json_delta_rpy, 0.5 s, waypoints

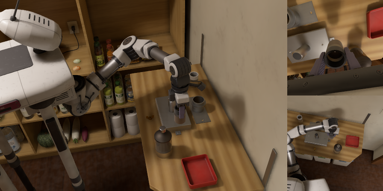R 608 -303 155, 0 0 -100, -31 -95 0, 47. Base. Camera 143 -1059 1007, 29 70 -65, 89 -44 -8

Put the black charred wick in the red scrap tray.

{"arm": {"position": {"x": -46.5, "y": -154.3, "z": -48.5}, "rotation": {"roll": -0.2, "pitch": -0.1, "yaw": 0.0}, "grip": 0.34}}
